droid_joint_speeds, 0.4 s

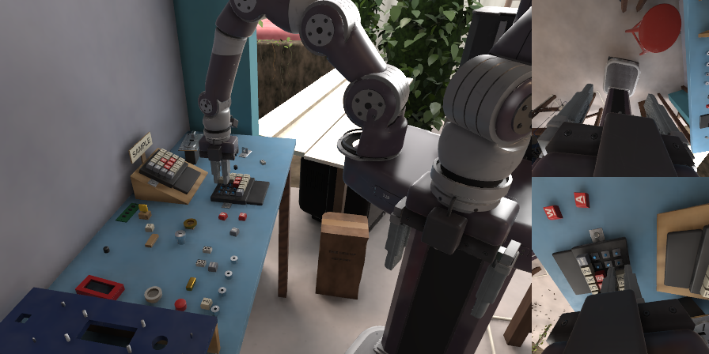R joints 76 41 20 98 0 21 -109, 157 -565 46, 0 1 -100, 54 -84 -1, 16. L joints -26 -1 23 114 0 45 26, 331 56 250, 0 0 -100, 0 -100 0, 94. Torso joints 743. Base. Camera 690 123 585, -61 -59 -53, -69 72 -1

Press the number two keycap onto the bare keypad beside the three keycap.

[-0.01, 0.11, 0.03, -0.07, 0.00, -0.06, 0.01, 0.93, -0.01, 0.01, 0.00, -0.01, 0.00, 0.00, 0.01, 0.00, 0.000, 0.000, 0.000, 0.000]
